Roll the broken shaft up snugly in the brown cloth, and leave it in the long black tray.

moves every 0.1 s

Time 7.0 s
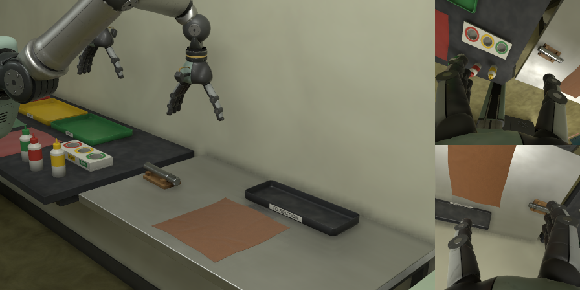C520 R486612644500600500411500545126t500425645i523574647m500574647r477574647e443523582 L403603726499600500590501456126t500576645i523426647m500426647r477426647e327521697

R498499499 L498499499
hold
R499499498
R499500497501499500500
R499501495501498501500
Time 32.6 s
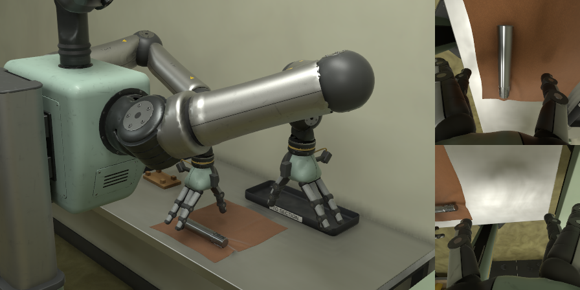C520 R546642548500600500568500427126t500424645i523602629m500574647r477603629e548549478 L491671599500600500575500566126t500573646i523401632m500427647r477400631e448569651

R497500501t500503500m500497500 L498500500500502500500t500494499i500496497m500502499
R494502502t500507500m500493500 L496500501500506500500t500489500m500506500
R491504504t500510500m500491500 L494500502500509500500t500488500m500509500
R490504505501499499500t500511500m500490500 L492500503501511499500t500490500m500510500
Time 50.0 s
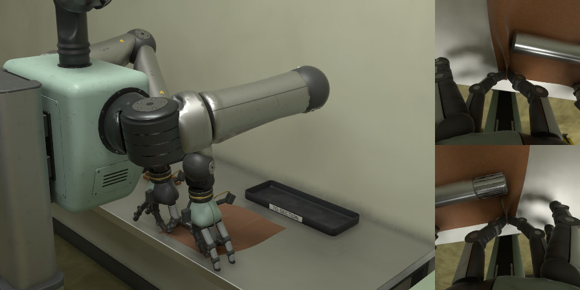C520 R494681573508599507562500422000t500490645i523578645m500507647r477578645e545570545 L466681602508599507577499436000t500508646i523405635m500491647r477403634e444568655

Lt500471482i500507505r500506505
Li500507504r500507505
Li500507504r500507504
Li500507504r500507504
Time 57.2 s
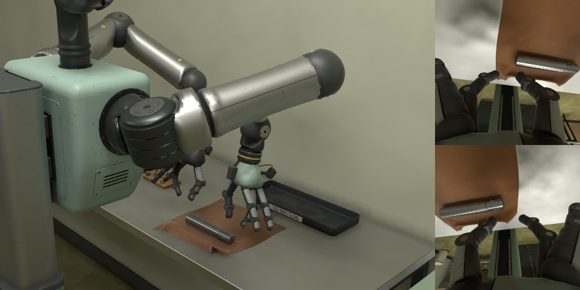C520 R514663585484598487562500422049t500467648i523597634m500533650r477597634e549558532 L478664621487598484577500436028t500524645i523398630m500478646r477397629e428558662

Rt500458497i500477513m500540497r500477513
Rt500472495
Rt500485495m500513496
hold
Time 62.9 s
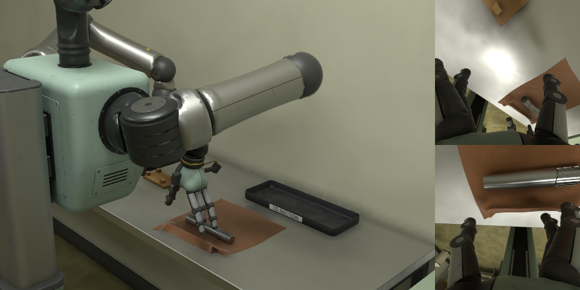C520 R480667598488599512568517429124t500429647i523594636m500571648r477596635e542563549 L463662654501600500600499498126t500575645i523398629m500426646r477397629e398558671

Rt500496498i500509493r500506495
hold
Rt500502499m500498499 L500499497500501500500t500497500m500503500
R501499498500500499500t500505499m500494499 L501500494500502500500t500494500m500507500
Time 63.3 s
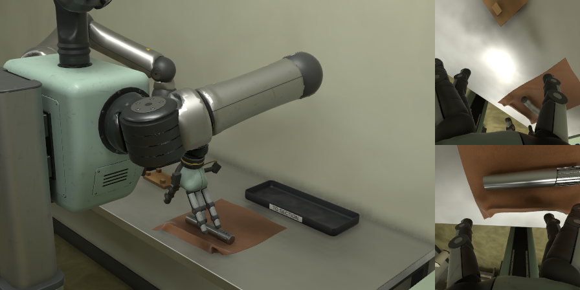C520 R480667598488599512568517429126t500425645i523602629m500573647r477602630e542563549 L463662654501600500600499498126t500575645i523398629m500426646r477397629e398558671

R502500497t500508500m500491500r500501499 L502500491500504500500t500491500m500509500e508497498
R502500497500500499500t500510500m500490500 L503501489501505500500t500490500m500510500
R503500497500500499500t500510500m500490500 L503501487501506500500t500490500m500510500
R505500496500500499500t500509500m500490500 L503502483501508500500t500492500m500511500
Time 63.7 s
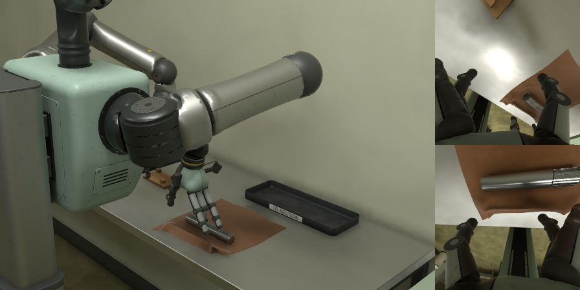C520 R481667597489599512568516429110t500435646i523603629m500562647r477602630e542563549 L464663650501600501600499492109t500565645i523398629m500438647r477397629e402557670

R506500495500500498500t500507500m500489500 L505503479501510499500t500494500m500511500
R507500494499500497500t500506500m500489500 L506503478502510499500t500494499m500511500
R508501493499500497500t500506499m500489500 L505503477502510499500t500494499m500511500
R510501493499500497500t500507499m500489500 L505503477501511499500t500493499m500512500
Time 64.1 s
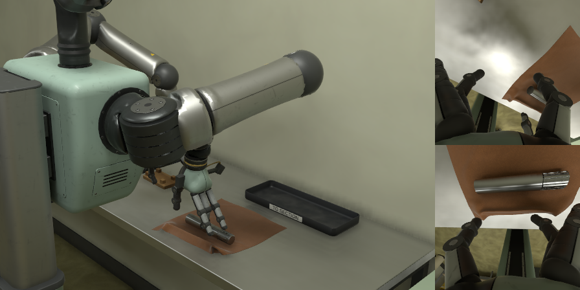C520 R483668595492599511569513429089t500443646i523603629m500549647r477601630e542562548 L466664642502600503597499478088t500557645i523398629m500451647r477397629e408557669

R511501492499500497500t500508499m500488500 L505504477501511500500t500492500m500512500
R511501492499500497500t500508500m500488500 L506504478502511500500t500491500m500512500
R511501491499500496500t500509500m500488500 L505503478502511499500t500491500m500512500
R512501491499500496500t500509500m500489500 L505503477501510499500t500491500m500512500
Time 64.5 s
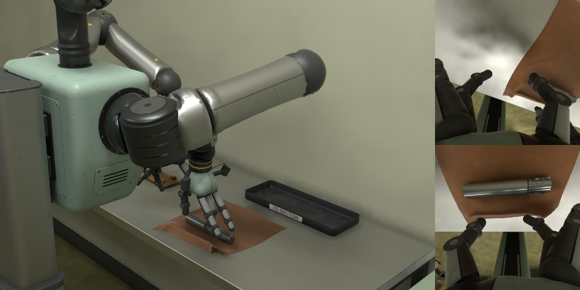C520 R489669592498600509569508429064t500452645i523603629m500534647r477601630e543561546 L468666632503600505591499459063t500547645i523398629m500467647r477397629e416557667

R511502492499500496500t500509500m500494500 L505503478501510499500t500491500m500505500e520498492
R510502492499501496500t500509500m500494500 L505503477501511499500t500491500m500505500e521498491
R510501492500501497500t500510500m500495500 L505503478501511499500t500490500m500504500
R509500493500500497500t500511500 L505504477501511500500t500489500
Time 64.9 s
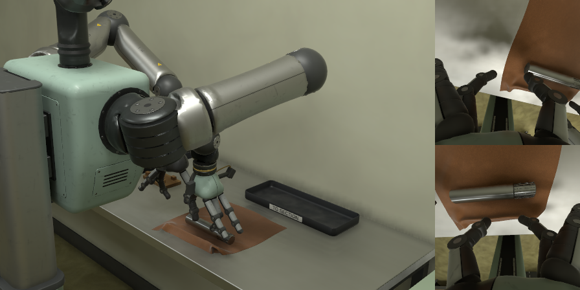C520 R494669588503600508569504428046t500462645i523603629m500526647r477601630e543560545 L471668622505600505584498445046t500538645i523398629m500474647r477397629e425557664

R508500494499500497500t500512500 L505503479502510500500t500488500m500502500
R507501495t500505499i500499501m500491498r500501499 L504503479502510499500t500495499i500501501m500509498r500501501
R505501496500500498500t500501500i500499500m500500499 L503503480501509499500t500499500i500500499m500500499r500501500
R503500496t500502500m500502500 L503502484501507499500t500498500i500500499m500498500r500500499
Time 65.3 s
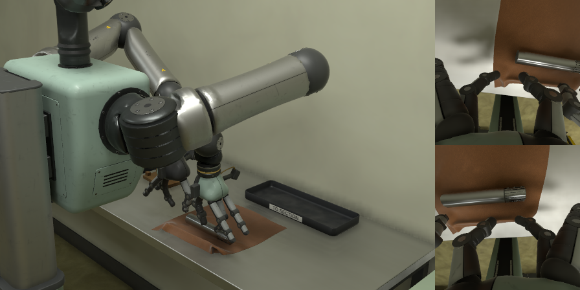C520 R498670586506600508569501428032t500471645i523602630m500520646r477601631e544560544 L473670613507600507575500434032t500529645i523398630m500480646r477398630e434558659

R502499497500500499500t500503500i500501499m500504501r500502498 L503501488501506500500t500497500i500499499m500496501r500499499
R502500498499500499500t500504500i500502498 L502501490500505500500t500496500
R501500498 L501501492500504500500
Ri500504496r500503497
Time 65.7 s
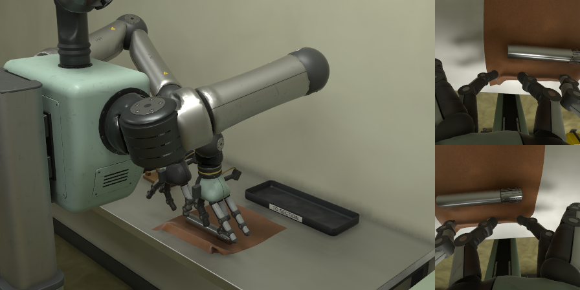C520 R499670586507599507569500428033t500474645i523599632m500524647r477601631e544560544 L474671609507599507569500428033t500526645i523397628m500476647r477397628e438558657

Ri500504496
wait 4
L499500500
hold
hold
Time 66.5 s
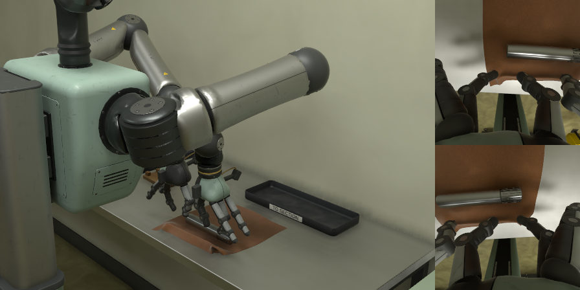C520 R499670586508599507569500428032t500474645i523599632m500524647r477601631e544560544 L474671609507599507569500428032t500526645i523397629m500476647r477397629e438559657

R500506500 L500504500
R500513500 L500510500
R500519500 L500516501
R501521499e500513505 L500519501
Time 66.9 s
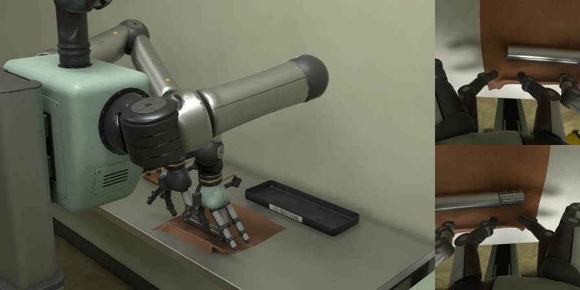C520 R499675586508599507569500428032t500474645i523599632m500524647r477601631e544564545 L474675609507599507569500428032t500526645i523397629m500476647r477397629e439562657

R499516495 L497517499
R497509491 L494512497
R496503488 L492506495
R497500487 L490501494
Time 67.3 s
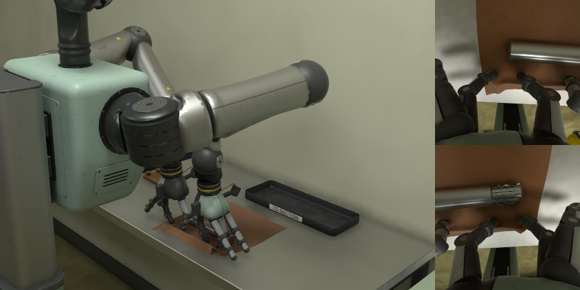C520 R498680582508599507570500428032t500474645i523599632m500524647r477601631e544567546 L472681609507599507569500428032t500526645i523397629m500476647r477397629e440566657

R497500487 L490499493
R497500488 L490499493
R496499488 L490500494
R496499487 L490500494
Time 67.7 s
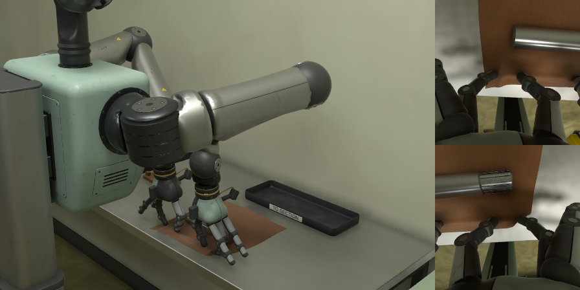C520 R497680577507599507569500428032t500474645i523599632m500524647r477601631e545567544 L468681606508599507569500428032t500526645i523397629m500476647r477397629e441567657

R496499487 L490500494
R497499487 L490499493
R497499489 L491499494e503498497
R497500491 L493500495
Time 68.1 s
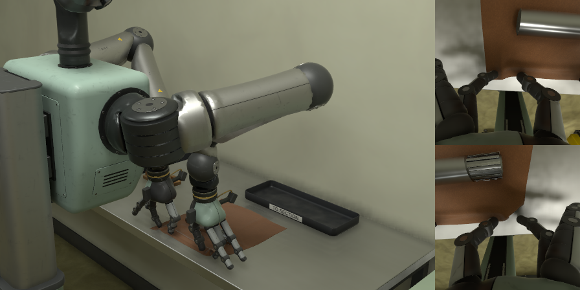C520 R496680572507599507570500428032t500474645i523599632m500524647r477601631e546567543 L464681604507599507569500428032t500526645i523397629m500476647r477397629e442567656

hold
L498499499
hold
R499499499
hold
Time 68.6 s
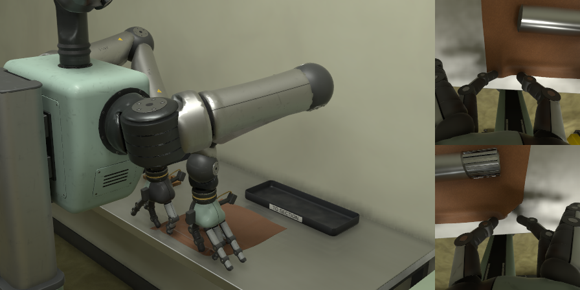C520 R496680571507599507569500428032t500474645i523599632m500524647r477601631e546568542 L464681603507599507569500428032t500526645i523397629m500476647r477397629e442567656

R499496499 L499495499500499499500
R500493500 L500492500500498499500
R501494504 L500494501500495500500
R502498507 L501499501500492500500
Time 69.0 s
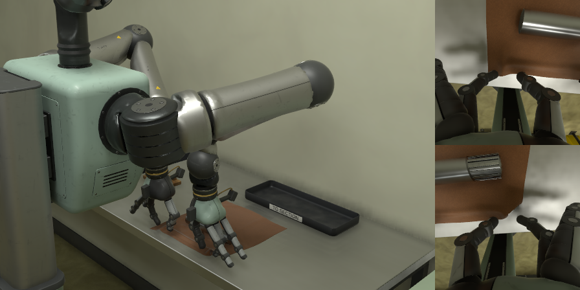C520 R496678572508599507569500428032t500474645i523599632m500524647r477601631e546566542 L464679604508599507573500432032t500526645i523397629m500476647r477397629e441565656

R502502506 L501503500500492500500
R501505503 L500505500500495500500
R500506500 L499506500500497500500
R499505499 L499506499500499500500
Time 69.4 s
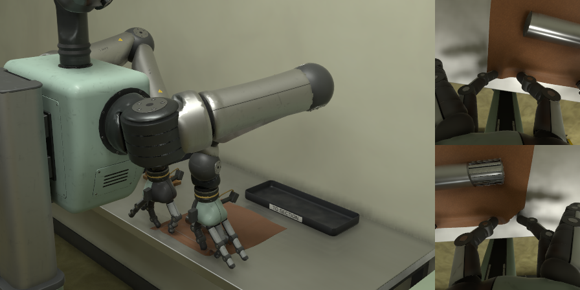C520 R497681574507599507569500428032t500474645i523599632m500524647r477601631e546568542 L464681604507599508578500437032t500526645i523397629m500476646r477397629e442567656

R499503500 L499504499
hold
hold
R499501500t500503500i500504497m500496500r500502498 L500502499t500497500m500503500
R498501501t500505500m500495500 L501502498t500495500m500504500
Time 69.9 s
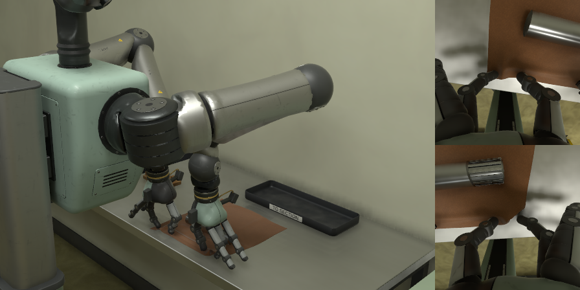C520 R497681574508599507570500428031t500475645i523600632m500524647r477601631e546568543 L464681604507599508578500437031t500525645i523397629m500477646r477397629e442568656

R498501502 L502502498
R498501502t500505500m500495500 L501501498t500496500m500504500
R498501501t500505500m500495500 L501501498t500496501m500503501
R498501501t500504500m500495500 L501501498t500496501m500503501
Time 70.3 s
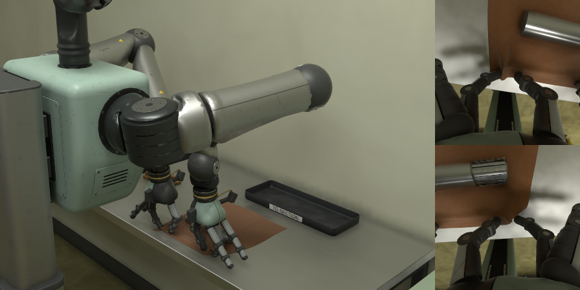C520 R496681575507599507570500428022t500480645i523603629m500519646r477600632e546568543 L465681603507599508578499437022t500520644i523397629m500481646r477397629e443568655

R498501501t500504500m500495500 L501501498t500496501m500504501
R498501501t500504500m500495500 L501502498t500495500m500504500
R498501501t500504500m500495500 L501502498t500495500m500505500
R498501501t500504500m500495500 L501502498t500495500m500505500
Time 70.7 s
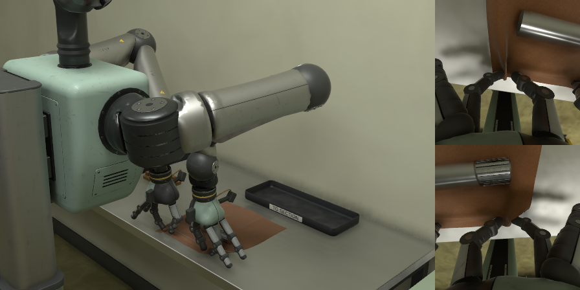C520 R495681575507599507569500428011t500484645i523603629m500513646r477600632e545568544 L466681602507599508578499437011t500515645i523397629m500486646r477397629e444568655

R498501501t500504500m500495500 L500502498t500495500m500504500
R498501501t500504500m500495500 L500502498t500495500m500504500
R498501500t500504500m500495500 Lt500496500m500504500
Rt500504500m500495500 Lt500496500m500504500
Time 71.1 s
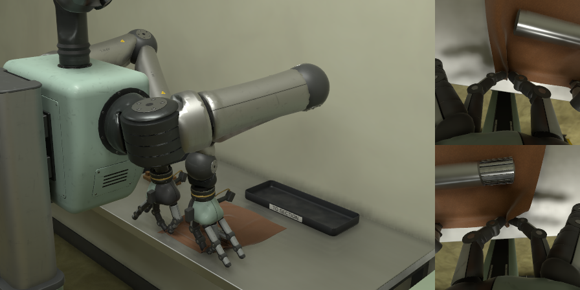C520 R495681576507599507570500428002t500488644i523603629m500507646r477600632e545569545 L467681602507599508578499437000t500510645i523397629m500491646r477397629e445568654

Rt500504500m500495500 Lt500496500m500504500
Rt500504500m500495500 Lt500501500m500505500
Rt500505500m500494500 Lt500499499m500502499
Rt500507497i500499501m500490495r500502498 L499502500t500489495i500503503m500517492r500503503
Rt500517491i500496504m500475485r500499500 Lt500479489i500506505m500529482r500506505
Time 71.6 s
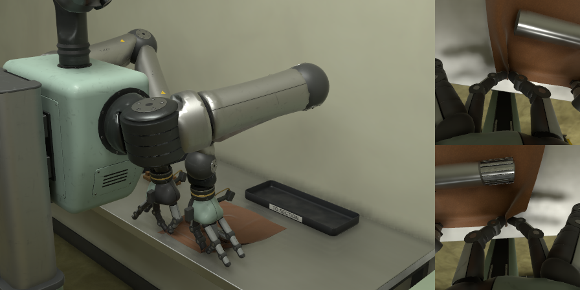C520 R495681576507599507570500428000t500488646i523603629m500506648r477600632e545568545 L467681602507599508578499437000t500510645i523397629m500493646r477397629e445568654

Rt500527485i500494505m500462473r500496503 Lt500473484i500506505m500537473r500506505
Rt500529483i500493506m500460470r500495504 Li500506505r500506505
Ri500492506m500460471r500496503 Li500506505m500537474r500506505
Rt500528484i500494504r500497502 Li500506505r500507505
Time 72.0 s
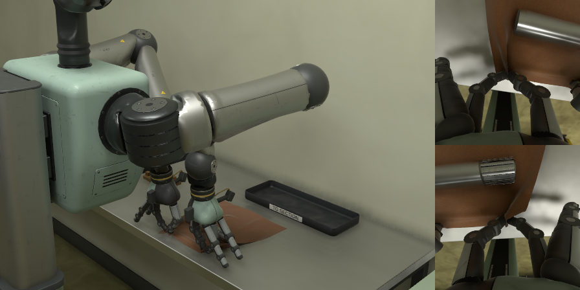C520 R494681576507599507570500428000t500489645i523594636m500505647r477592638e545568545 L467681602507599508578499437000t500509644i523404635m500493646r477404635e445568654

Rr500498501 Li500507505r500507505
Ri500495503r500499500 Lr500507504
Ri500494504 Lr500507504
Ri500494504r500503498 Li500503502r500506503
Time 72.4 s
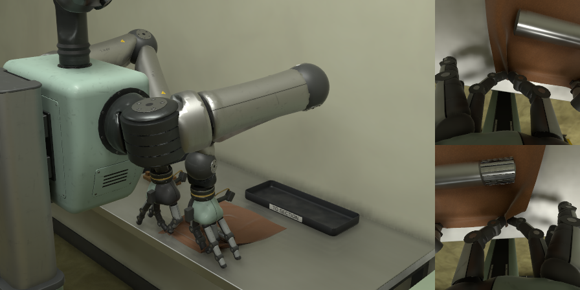C520 R494681576507599507570500428000t500489645i523589640m500505647r477585642e545568545 L467681602507599508578499437000t500509644i523411640m500493646r477412640e445568654

Lr500506503
Ri500499500 Lr500505503
Lr500505502
Rr500503498
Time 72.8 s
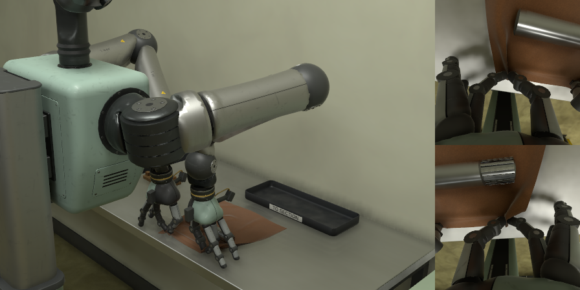C520 R494681576507599507570500428000t500489645i523584643m500505647r477586642e545568545 L467681602507599508578499437000t500509644i523413641m500493646r477419644e445568654

Ri500497501
Ri500496502 Li500499499r500501500
Ri500495502
Ri500496502 Li500501500
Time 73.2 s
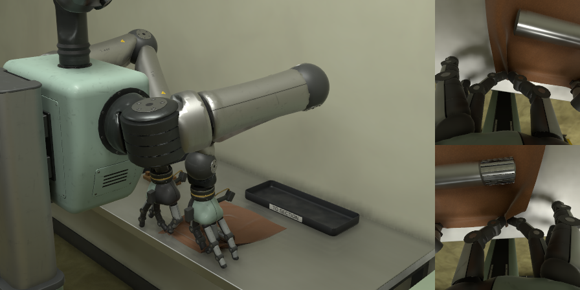C520 R494681576507599507570500428000t500489645i523579644m500505647r477586642e545568545 L467681602507599508578499437000t500509644i523413641m500493646r477422645e445568654

Li500503501
Li500504502
Li500505502
Li500505502
Li500505502
R502498500499500500500 L500498502500500501500
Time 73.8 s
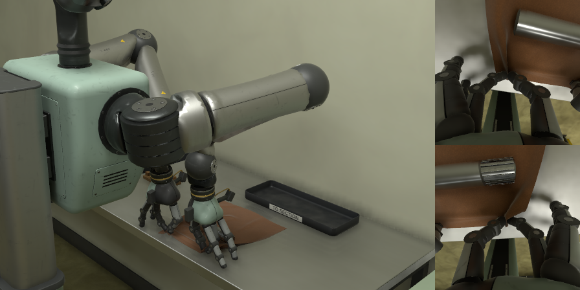C520 R494681576507599507570500428000t500489645i523578645m500505647r477586642e545568545 L467681602507599508578499437000t500509644i523420644m500493646r477422645e445568654

R504493501498500501500 L502493504499500502500
R505488504498500502500 L504487505497500502500
R506485506497500503500 L505483506496500502500t500477488i500502501m500533479r500501501
R508484508496500504500e504486489 L506483508495500503500t500482492i500503502m500525486r500503501
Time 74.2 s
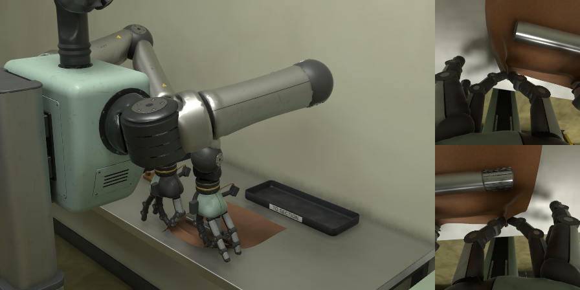C520 R497677577505600505570500428000t500489645i523578645m500505647r477586642e546565542 L468678603504600505578500437000t500509644i523422645m500493646r477422645e440564657

R509485508495500505500e503488490 L508485509494500505500t500487495m500519491
R510487509494500506500e502493492 L510487510493500506500t500487494i500501500r500501500
R511489510493500508500e501496494 L511488511493500506500r500498500
R509491509494500507500 L509490510493500506500i500499499
